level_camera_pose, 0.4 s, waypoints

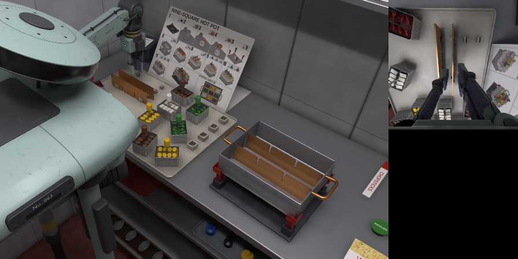R -200 832 1289, 0 100 0, 63 0 78, 20. Base. Camera 945, 3 66 75, 100 -4 0
R450708572500600500563500578020 B500500500

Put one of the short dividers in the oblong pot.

R450724572500600500563499578020
